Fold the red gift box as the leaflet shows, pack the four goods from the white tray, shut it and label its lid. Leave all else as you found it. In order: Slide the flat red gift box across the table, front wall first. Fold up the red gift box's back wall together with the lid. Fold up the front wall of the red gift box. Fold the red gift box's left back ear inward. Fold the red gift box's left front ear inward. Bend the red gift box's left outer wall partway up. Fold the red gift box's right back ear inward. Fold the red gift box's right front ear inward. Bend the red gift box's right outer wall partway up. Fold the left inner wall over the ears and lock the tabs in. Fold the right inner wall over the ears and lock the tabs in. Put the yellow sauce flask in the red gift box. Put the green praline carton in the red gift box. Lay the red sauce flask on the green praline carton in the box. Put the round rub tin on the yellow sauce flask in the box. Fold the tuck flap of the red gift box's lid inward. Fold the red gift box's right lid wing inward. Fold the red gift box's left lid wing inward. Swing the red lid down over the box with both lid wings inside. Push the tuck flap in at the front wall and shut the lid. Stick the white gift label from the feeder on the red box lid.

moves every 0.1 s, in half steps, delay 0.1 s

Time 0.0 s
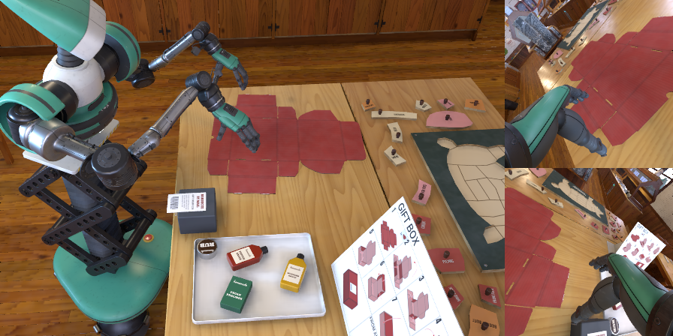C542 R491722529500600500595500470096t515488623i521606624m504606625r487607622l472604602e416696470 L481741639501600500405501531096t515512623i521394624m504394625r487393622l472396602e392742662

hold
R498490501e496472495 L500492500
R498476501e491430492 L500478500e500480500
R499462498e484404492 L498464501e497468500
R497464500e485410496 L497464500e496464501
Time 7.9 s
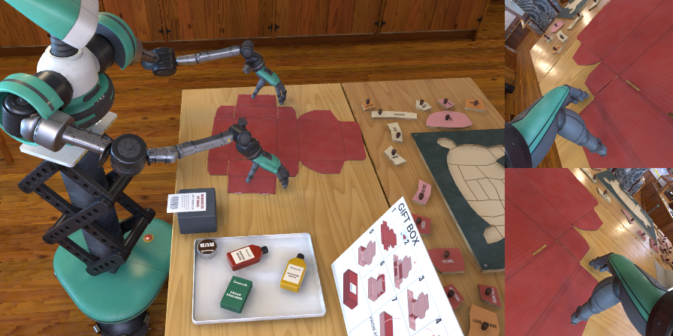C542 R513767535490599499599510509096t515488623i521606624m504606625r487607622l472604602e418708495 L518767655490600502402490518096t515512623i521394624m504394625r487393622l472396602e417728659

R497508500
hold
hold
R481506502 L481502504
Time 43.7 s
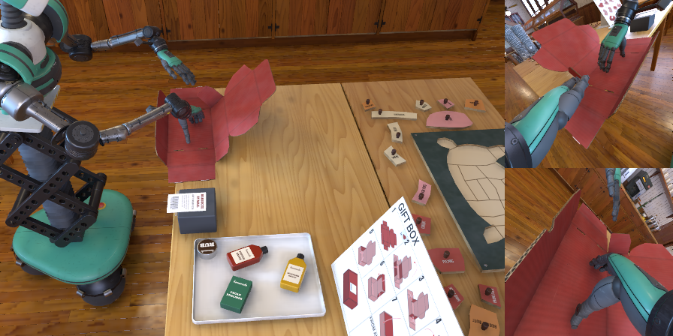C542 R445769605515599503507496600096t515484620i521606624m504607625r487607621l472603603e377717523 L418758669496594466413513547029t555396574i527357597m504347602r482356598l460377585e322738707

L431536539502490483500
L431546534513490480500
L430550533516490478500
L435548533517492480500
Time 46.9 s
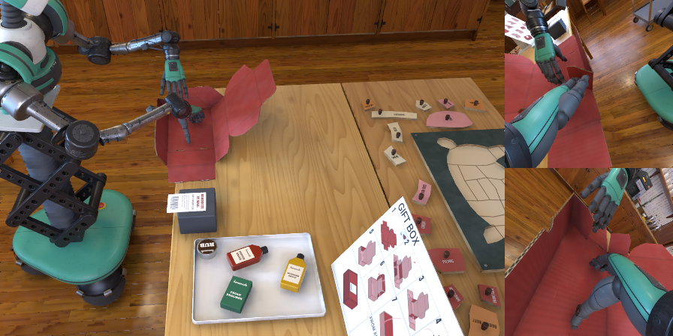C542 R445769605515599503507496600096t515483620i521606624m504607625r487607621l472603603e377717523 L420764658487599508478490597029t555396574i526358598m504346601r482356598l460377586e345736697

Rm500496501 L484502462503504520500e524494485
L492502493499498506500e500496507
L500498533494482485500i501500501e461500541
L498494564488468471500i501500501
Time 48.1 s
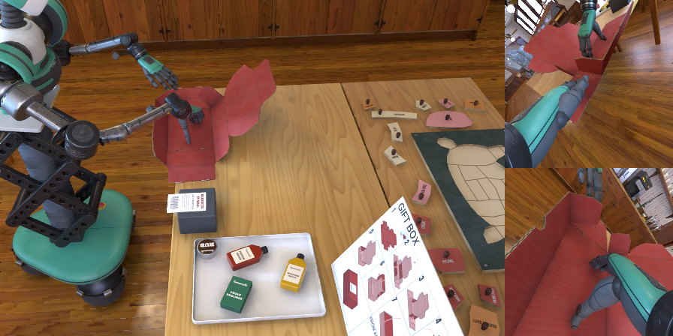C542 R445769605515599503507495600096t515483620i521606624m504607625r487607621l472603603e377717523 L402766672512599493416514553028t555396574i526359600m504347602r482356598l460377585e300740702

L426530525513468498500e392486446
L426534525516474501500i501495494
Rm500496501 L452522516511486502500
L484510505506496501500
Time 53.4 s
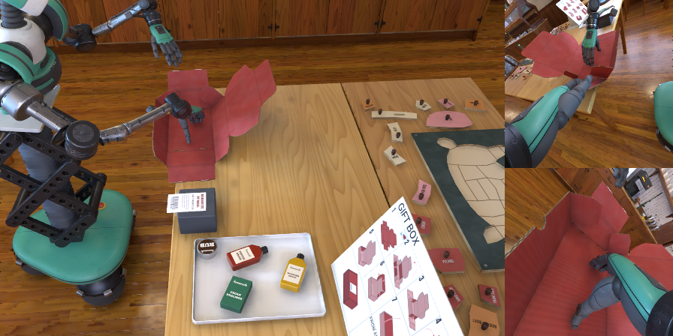C542 R445769605515599503508495600096t515484620i521606624m504606625r487607621l472603603e377717523 L407741688488599490433499574034t567406581i526362603m504352608r482357599l460378586e324729714

Lt441584529r504528516l509512512
Li498513506l507512510
Lt473526498m500506500r501513505
Lt492510497m500504500l502504503
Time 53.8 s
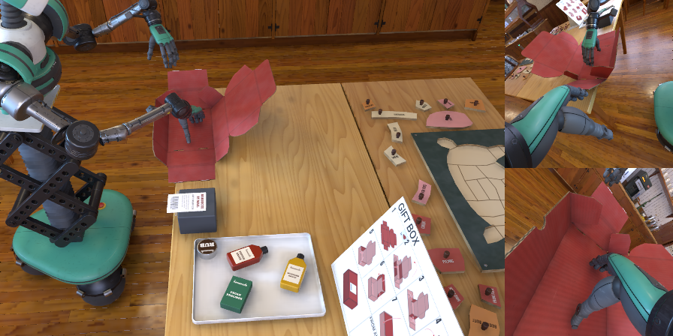C542 R445769605515599503508495600096t515484620i521606624m504606625r487607621l472603603e377717523 L407741688488599490433499574096t527503626i521392623m504390625r487387620l470391599e324729714

Lt494504498
hold
Lt497501500
hold
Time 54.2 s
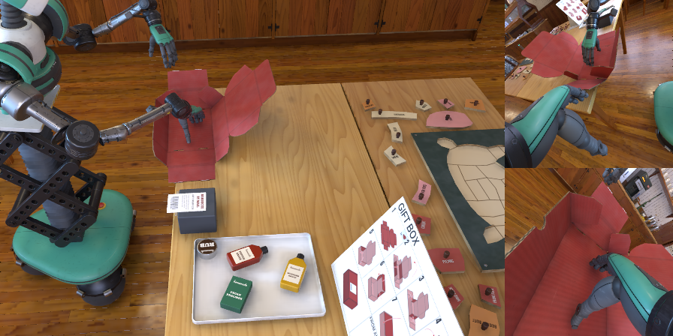C542 R445769605515599503508495600096t515484620i521606624m504606625r487607621l472603603e377717523 L407741688488599490433499574096t515512623i521394624m504394625r487393622l472395602e324729714

R498498497
R499456498e511474492
R500414500t500502502e516460488 L512494489500502497500
R501388502t500503503m500502500e517454490 L533476458501510492500
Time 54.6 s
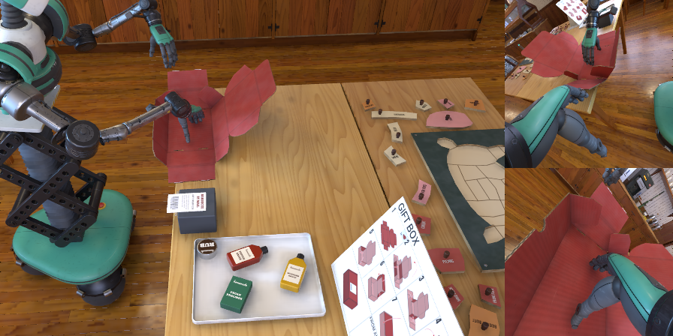C542 R445763605514599502507497600096t515484620i521606624m505601627r487607621l472603603e379713522 L408741688488599490433499574096t515513623i521394624m504394625r487393622l472395602e325730714

R500400487501504502500m499505498 L554464432500516487500
R505434456505514506500t500501501 L563460421501518484500
R511466424509526508500 L565460419501518484500
R512484406510532510500m500501500 L563458421501518484500
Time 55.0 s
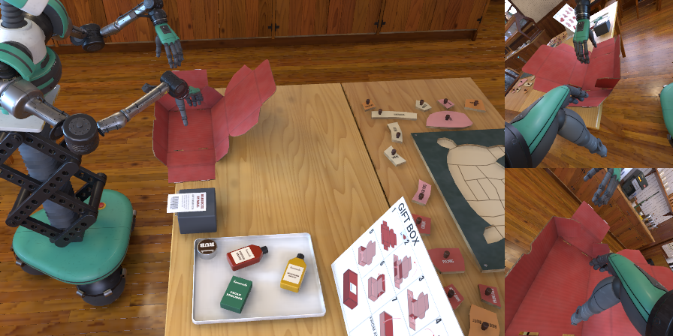C542 R445747601513599502512496599096t515487623i521606624m504605625r487607621l472603603e379708518 L417735677494599491440504580096t515513623i521394624m504394625r487393622l472395602e336728711

R512490399511534512500 L560458420500516483500
R512492399512534513500 L561460422500516483500
R513492400513534510500e458488444 L556472418501518484500
R513492400513534510500e458484447 L540498410506518488500
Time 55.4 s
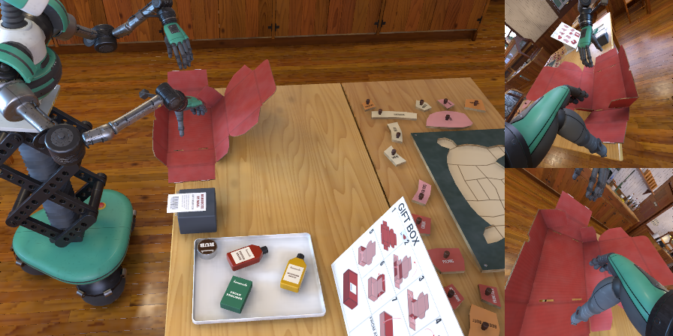C542 R448744579505599509539489592096t515487623i521606624m504606625r487607621l472603603e368707502 L432726658506600492453510588096t515513623i521394624m504394625r487393622l472395602e355724701

R512492399511534512500 L526522401510518490500
R511492397511534512500 L521534397513518490500
R512490399511534512500 L519540401511518492500
R512492399511534512500 L516548411510514493500
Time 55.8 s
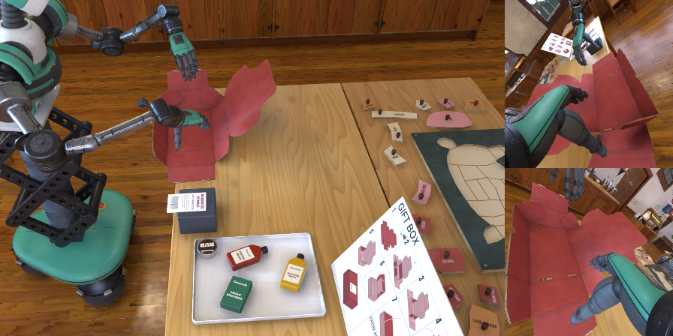C542 R450742560501599516558486580096t515487623i521606624m504606625r487607621l472603603e362705495 L438729640511599498464506593096t515513623i521394624m504394625r487393622l472395602e361724693

R509494416510530510500 L515562424506510495500
R504496452 L513580440
L509592456
L507594470
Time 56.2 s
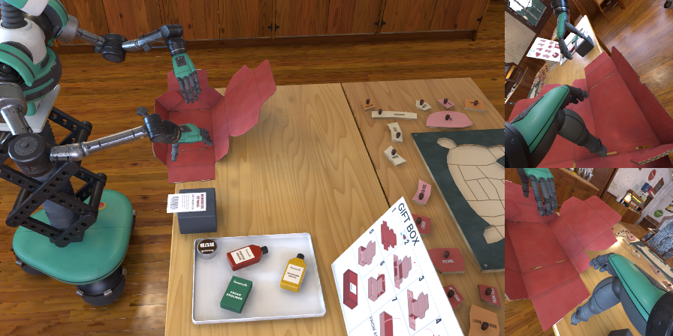C542 R452741543499597523574485566096t515487623i521606624m504606625r487607621l472603603e356703490 L442742623514599502472502596096t515513623i521394624m504394625r487393622l472395602e364727684

L503590478499500498500
L502584483
L500574487
L499558496
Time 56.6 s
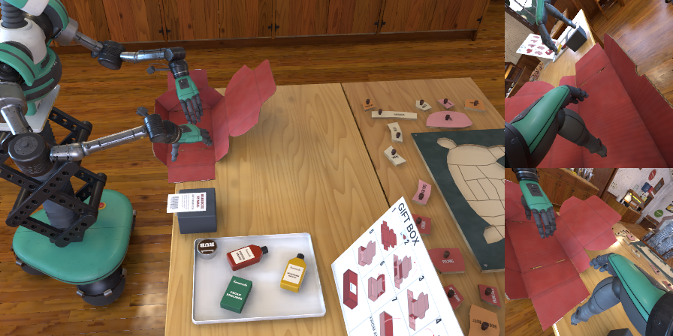C542 R452741544499597523574485566096t515487623i521606624m504606625r487607621l472603603e356703490 L443761618514599502472502596096t515513623i521394624m504394625r487393622l472395602e361732680

L500538500
hold
L498506501t500499500
hold
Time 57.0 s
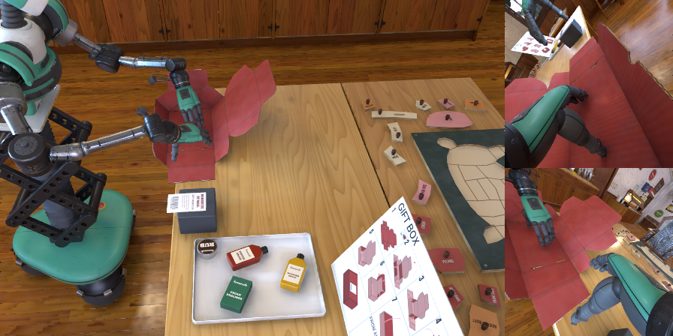C542 R451741544499597523574485566096t515487623i521606624m504606625r487607621l472603603e356703490 L443769617515599502472503596096t515513623i521394624m504394625r487393622l472395602e359734679

hold
Lt501498501
Lm500499501
R503500500 Lt502497501
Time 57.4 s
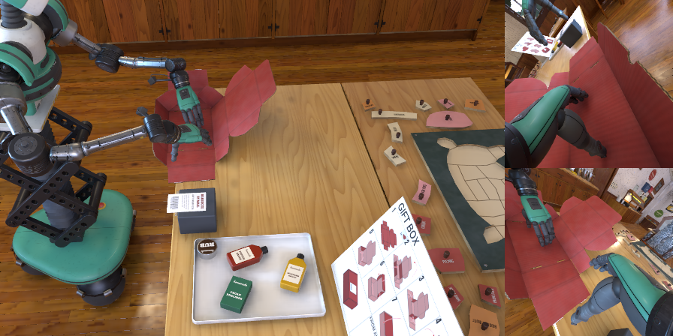C542 R451741544499597523574485566096t515487623i521606624m504606625r487607621l472603603e356703490 L443769617515599502471503596096t514513622i521394624m504394625r487393622l472395602e359735679

R506500501
hold
hold
hold
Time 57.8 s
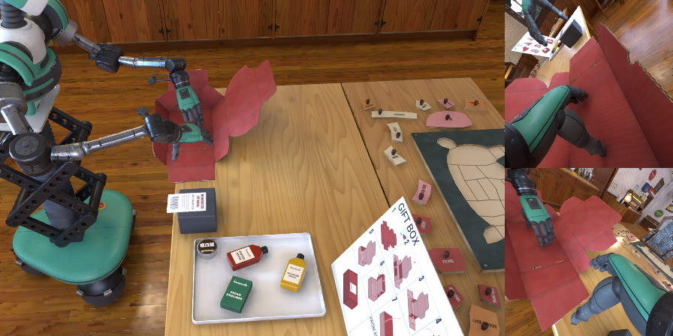C542 R452741544499597523574485566096t515487623i521606624m504606625r487607621l472603603e357703490 L443769617515599502472503596096t514513623i521394624m504393625r487393622l472395602e359735679

hold
R500500500 Lt503498501
Rt505503501i501502500
Rt532522502i502512495m500508499r500503499l499502499 Lm500501500
Rt556552490i503525486m500520496r499514495l498504498 Lt503497500
Rt552578470i504529479m500538484r497524488l493511492
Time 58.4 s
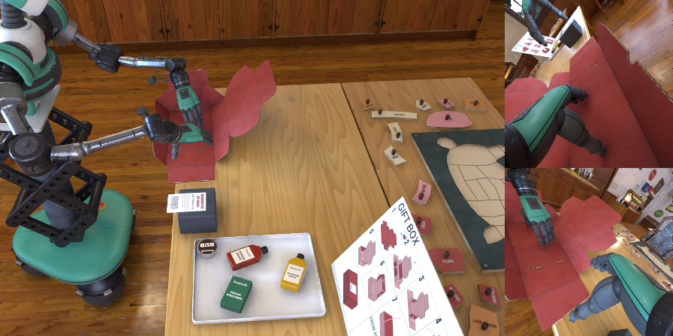C542 R452741544499597523574485566096t537500625i522615620m504612625r487609621l472604603e356703490 L443769617515599502472503596096t515512623i521394624m504393625r487393622l472395602e359734679

Rt515587455i504523479m500535480r496526484l490516486
Rt483566462m500518487l491515485 Lt503495501
Rm500509491r498512489
Rr499508492 Lt503494502
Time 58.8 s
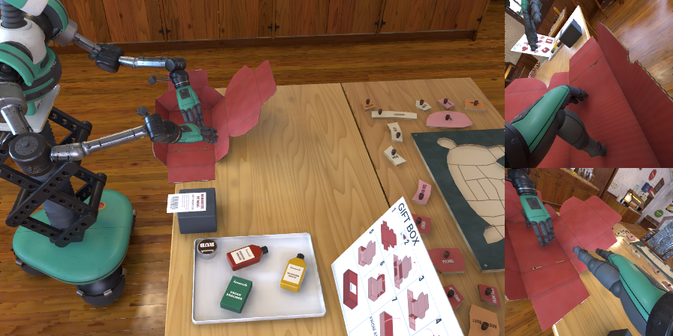C542 R452741544499597523574485566032t566597578i526640601m504649606r483638604l462618591e356703490 L443769618515599502472502596096t515512622i521394624m504392625r487393622l472395602e359734679

Rt494504498 Lt503496501
Lm500502501
Lm500503501
hold
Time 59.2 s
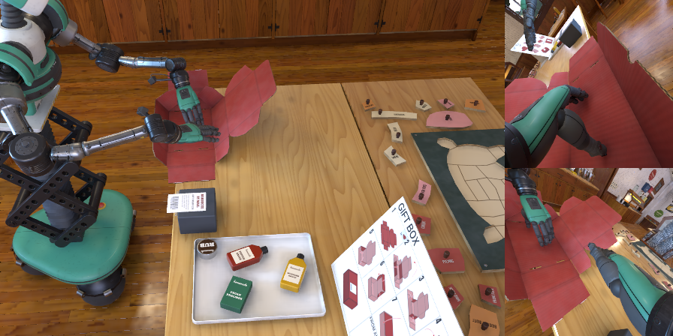C542 R452741544499597523574485566027t556604574i526640601m504653602r482644598l461620589e356703490 L443769617515599502472502596096t516512622i521394624m504393625r487393622l472395602e359734679

hold
Rt501499500
hold
Rt499500500
Rt499500500 Lm499504500
hold
Lt502497501
Lm500502501
hold
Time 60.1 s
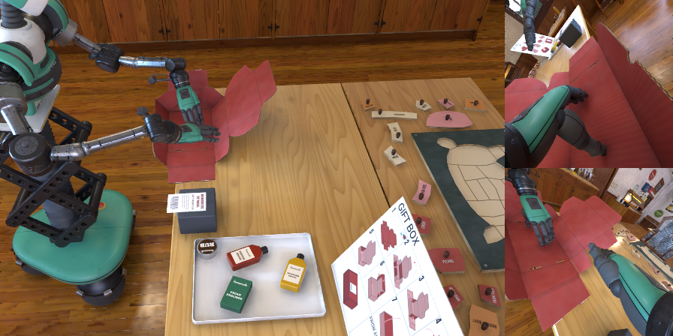C542 R452741544499597523574485566028t555604574i526641601m504653602r482644598l461620589e356703490 L443769617515599502472502596096t516512622i521394624m503395625r487393622l472395602e360734679

Lm501501501
hold
Re499516506
Re500534513 Lt501496501m501500500
R501500502e500542517
Re501544522 Lm501500500
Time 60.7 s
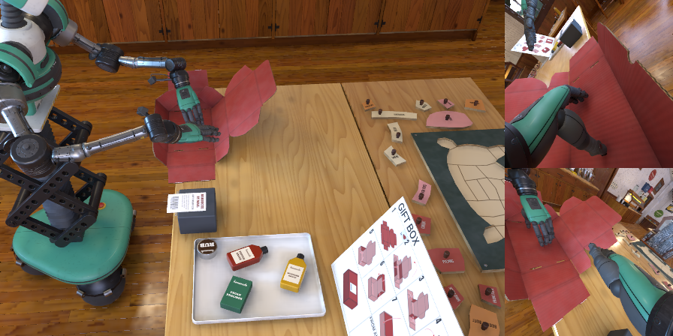C542 R452741544499597523574485566028t555604574i526641601m504653602r482644598l461620589e356706491 L443769617515599502471502596096t516511623i521394624m504395626r487393622l472395602e359734679

Re502546526
Re503546530 Lm501500500
Re505546534
Re506544535 Lm501500500
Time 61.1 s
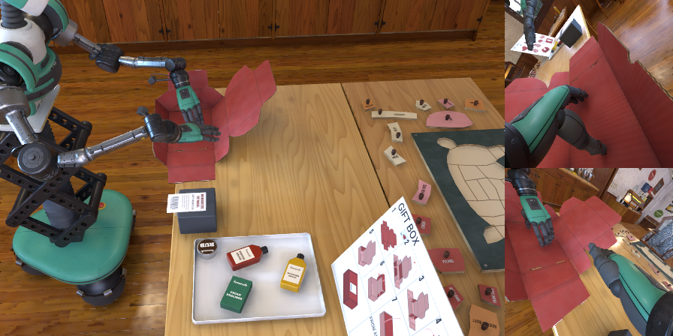C542 R452741544499597523574485566028t555604574i526641601m504653602r482644598l461620588e357716497 L443769617515599502471502596096t516511623i521394624m504394625r487393622l472395602e359734679

hold
hold
Lt500497500m501499500
hold
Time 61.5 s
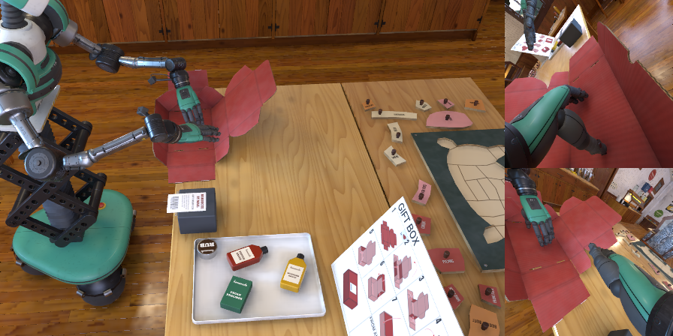C542 R452741544499597523574485566028t555604574i526641601m504653602r482644598l461621588e357721501 L443769618515599502471502596096t516510623i521394624m504394625r487393622l472395602e360735679

hold
hold
Lm500500501
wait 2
R517536482489498498500l499502497 L499512498
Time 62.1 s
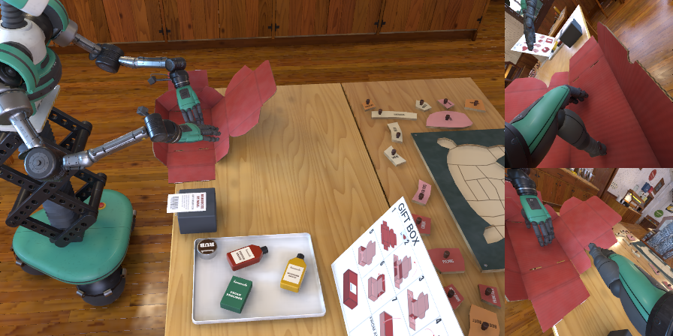C542 R452741544499597523574485566028t555604574i526641600m504653602r482644598l461621588e358721501 L443769618515599502471502596096t515511622i521394624m504394626r487393622l472395602e359735679

R532570466478496497500 L500514500
R539588459472496496500 L500516500
R543586461474496495500
R546580478481496494500 Lm501499500
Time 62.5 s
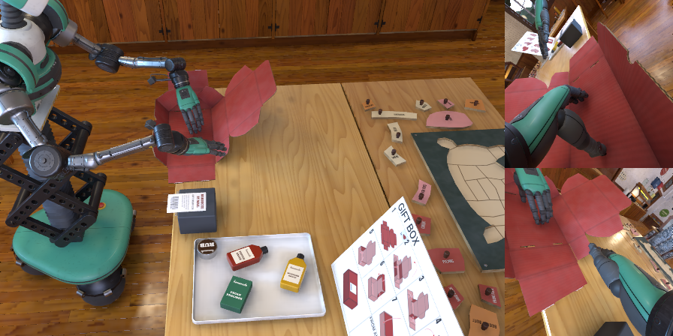C542 R458754537501600508572494569028t555604574i526641600m504653602r482644598l460621588e360721503 L443769617515599502471502596096t515511622i521394624m504394626r487393622l472395602e359735679

R553572501492496496500
R560564530508496497500
R559554553518498497500 Lm501499500
R524540569513496498500
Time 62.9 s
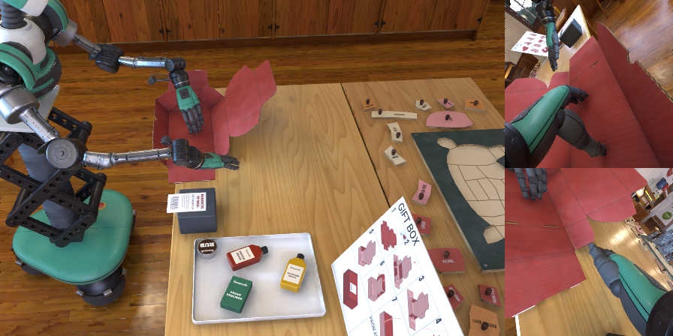C542 R469769539503600507570493571028t555604574i526641600m504653602r482644598l460621588e368721513 L443769617515599502471502596096t515511622i521394624m504394625r487393622l472395602e359735679

R485524566503492498500
R456516531498484497500 Lm500499500
R445508493496476495500
R445502476495470496500i502503496
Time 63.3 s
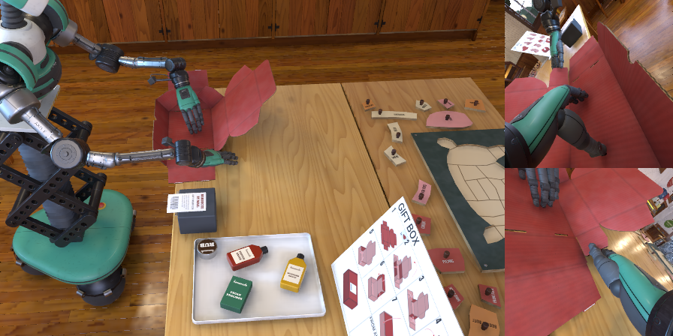C542 R465774548504599509563490577028t555604574i525641600m504653602r482644598l460621588e369725518 L443769617515599502471502596096t515511622i521394624m504394625r487393622l472395602e360735679

R449494478495468496500i502503495
R457478492497470500500i502503495
R462464509498474501500i502504494 Lm500498500
R470460533501478502500i501504494
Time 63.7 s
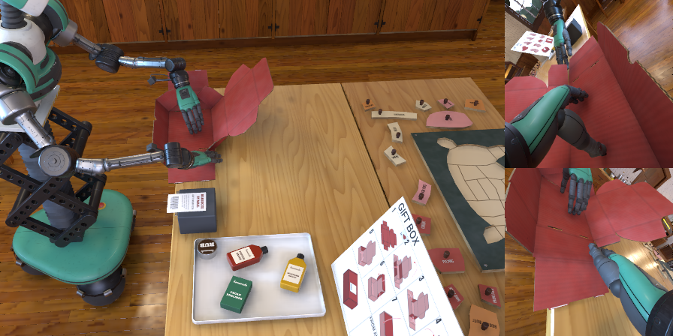C542 R454771545505600507545491589028t555604574i526641600m504653602r482644598l460621588e362727511 L443769617515599502471502596096t515511622i521394624m504394625r487393622l472395602e360735679

R474468549501486502500i502504493
R473480568500502503500i502503493
R470488577495518504500
R474496582492528503500i501502495
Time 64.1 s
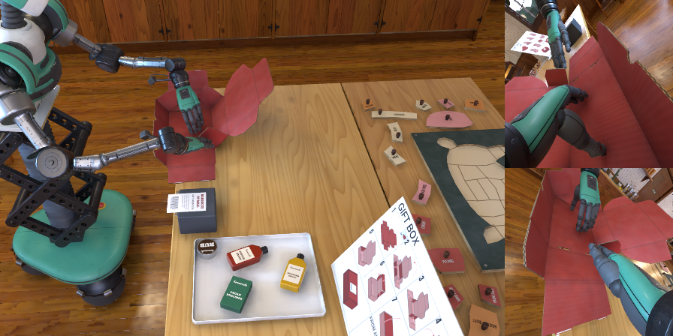C542 R448765556503600507541493591029t555604574i527644596m504653602r482644598l460621588e360727509 L443769617515599502471502596096t515511622i521394624m504394625r487393622l472395602e360735679

R479502578491534504500i500500499
R486510568494532505500i499498503m501501499
R492514556497526502500i499498505
R496518545498522501500i499499503l500502497 Lm501498500
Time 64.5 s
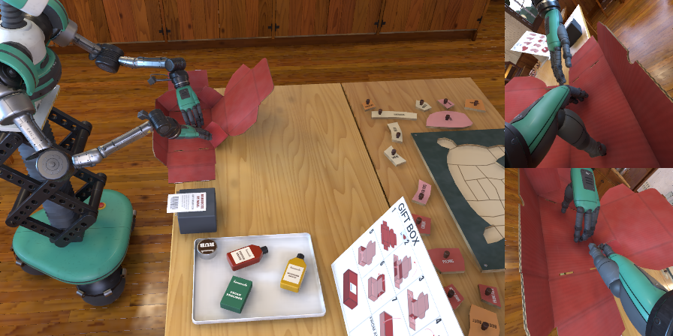C542 R444765571501600500561499579029t555604574i527644595m504653602r482644598l460621588e358731511 L443769617515599503471502596096t515511622i521394624m504394625r487393622l472395602e360735679

R501518534498518501500m501500499
R503512520501510502500
R500502503i500501500m501500500
R490484470504500505500m501499501
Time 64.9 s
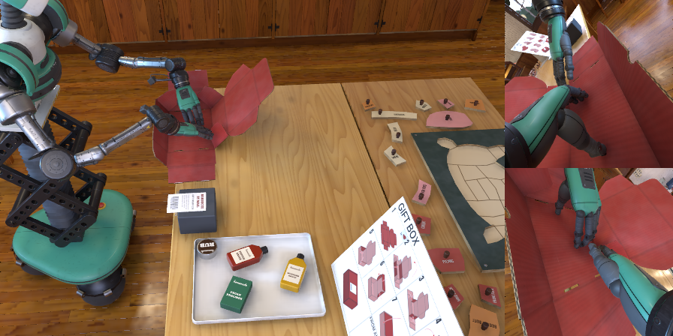C542 R443768577500600501569499572030t555604574i527644597m504653601r482644598l461621588e357734515 L443769617515599503471502596096t515511622i521394624m504394625r487393622l472395602e360735679

R480466443507500510500m501499501
R482460429510504513500i500501499m500500501
R488468427512510513500i500501498m500501500
R481480427520514513500m499500500
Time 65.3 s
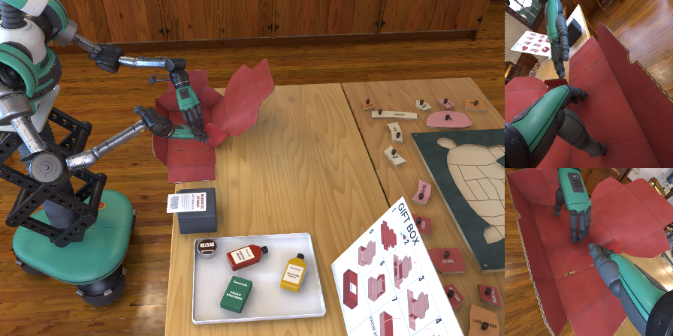C542 R439761566494600506571500571030t555604574i527644596m505653602r482644598l461621588e354731508 L443769617515599503471502596096t515511622i521394624m504394625r487393622l472395602e360735679

R464492432528512511500m499500500 Lm500498501
R452496436534510509500i500501498
R448500437535510506500i500501498
R444510442526510501500i500502497 Lm500498500
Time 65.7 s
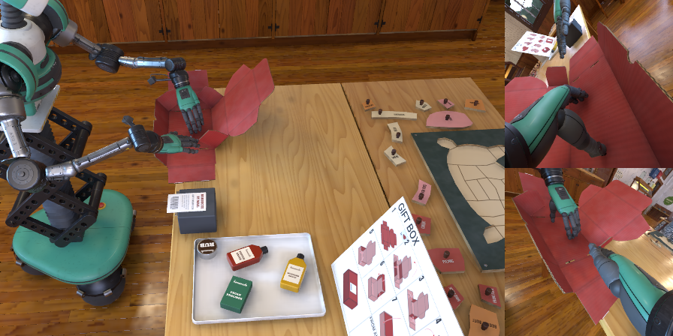C542 R429759551490595531577488562029t555604574i526642600m504654602r482644598l461621588e338730497 L443769617515599502471502596096t515511622i521394624m504394626r487393622l472395602e359735679

R441522447514510492500i500502497
R440536453501510484500
R438546454492508479500
R438552457488508474500
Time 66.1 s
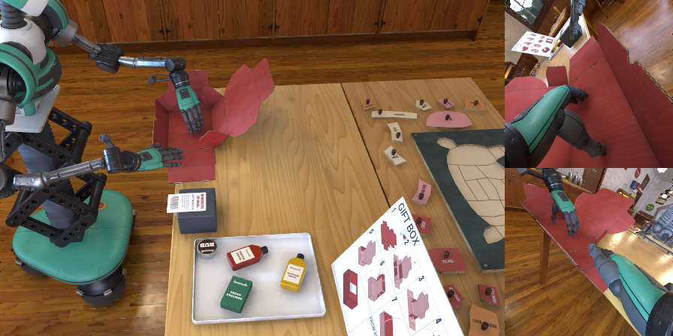C542 R416765540503594534580477556028t555604574i526641600m504654602r482644598l461621588e316729493 L443769617515599502471502596096t515511622i521394624m504394626r487393622l472395602e359735679

R443548457489508476500
R464532472492506486500
Lm501498499
hold
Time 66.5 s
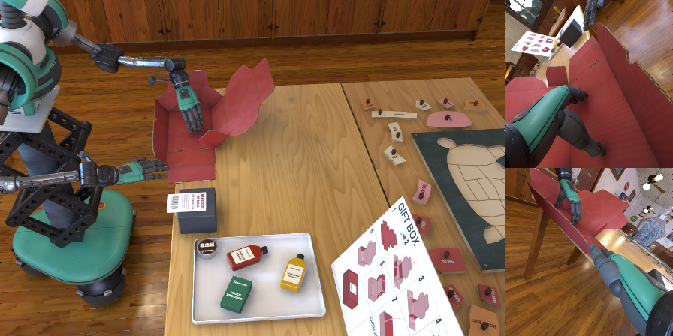C542 R409771534516595529579471554028t555604574i526641600m504654602r482644598l461621588e301730496 L443769617515599502471502596096t515511622i521394624m504393626r487393622l472395602e359735679

hold
Lt501497501
hold
hold
Lm500499501
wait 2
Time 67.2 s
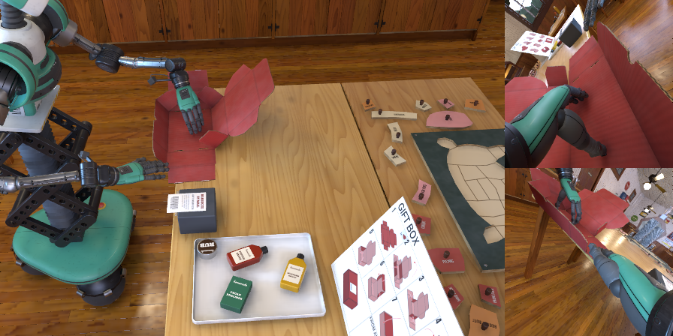C542 R409771534515595528579471554028t555604574i526641600m504654602r482644598l461621588e301730496 L443769617515599503471502596096t515512622i521394624m504393625r487393622l472395602e360735679

hold
Lm500499500
Lm500500501
Lm500500501
Rl499502497 Lm501500500
Lm500500499
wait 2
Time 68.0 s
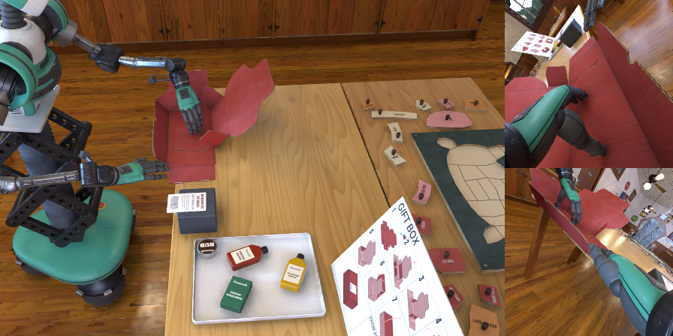C542 R409771534515595528579471554028t555604574i526641600m504654602r482644598l460621588e301730496 L443769617515599503471502596096t515512622i521394624m504393625r487393622l472395602e360735679

hold
Lm500501501
Lt502497500
R482512503495504496500
R445532506488514491500 Li501501500m500501501
R420540517483518490500e392498553 L498514501
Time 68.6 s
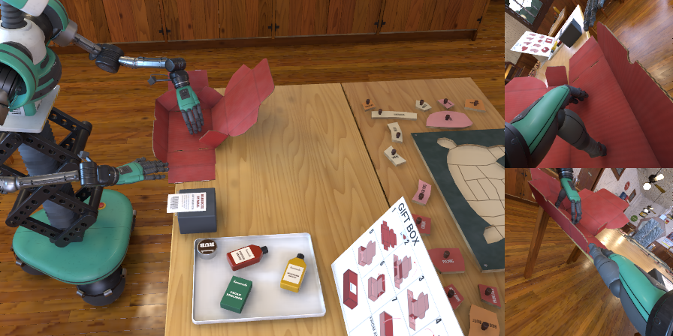C542 R408772534516595527580471553028t555604574i526641600m504654602r482644598l460621588e300730497 L443769617515599503471502596096t515512622i521394624m504393625r487393622l472395602e360735679

R424530535479516496500
R447514557482508503500
R477500572487502512500 Li500499500m500502501
R511490569491500514500
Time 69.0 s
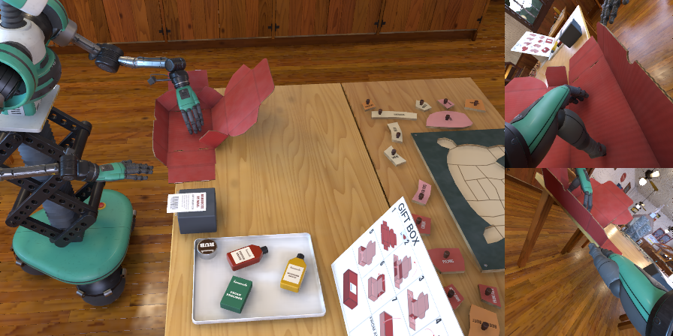C542 R392779543520597512584477548028t555604574i526641600m504654602r482644598l460621588e282732509 L443769617515599502471502596096t515511622i522395624m504393625r487393622l472395602e360734679

R548486544
R570478523500494507500e591542495
R574462512502486516500
R568454504501472522500 Lm501503501
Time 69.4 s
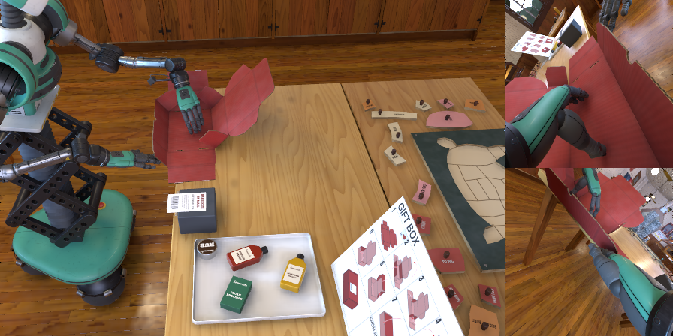C542 R400776551514599509585483550028t555604574i526641600m504653602r482644598l460621587e294739510 L443769617515599502472502596096t515511622i522394624m504393625r487393622l472395602e359735679

R560460493498456517500m500500499 L500514500500500503500
R555472487494446509500m500500499
R556476485494442505500m501502497e611476482
R558480491494442502500e608482502
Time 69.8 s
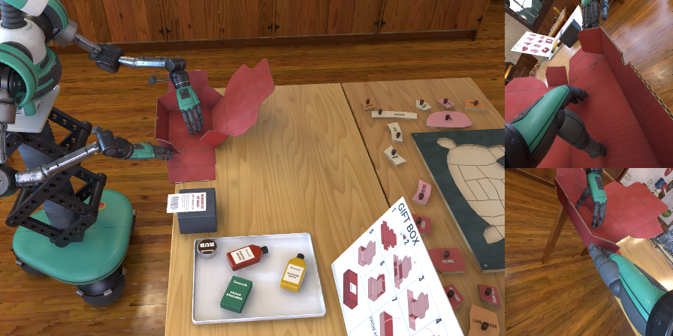C542 R412768551499600509568494573027t555604574i526641600m503650605r482644598l460621587e320736500 L443769617515599502472502596096t516512622i522394624m504393625r487393622l472395602e360735679

R559484499494442499500m502504495 Lm501503500
R556490505493442498500m501504495l500502497
R558490517492442499500m501504496
R551488535488448504500 L498514501
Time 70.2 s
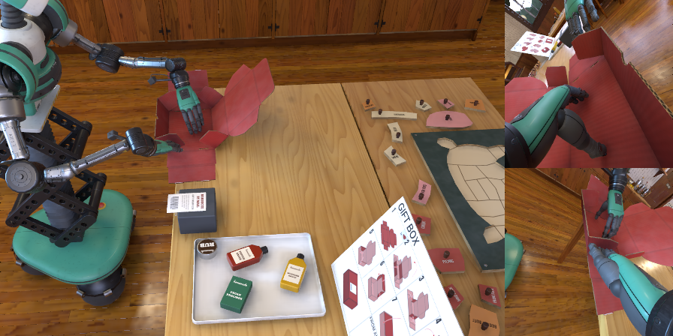C542 R424764550496600501527500596028t555604574i526641600m505653602r482644598l460621587e348731504 L443769617515599502471502596096t515512622i522394624m504393625r487393622l472395602e360734679

R537488553482458513500
R515494561481470522500 Li499501500
R487502557485484526500m500500501
R475508541491494524500i501503496m499499502 Lm500503501
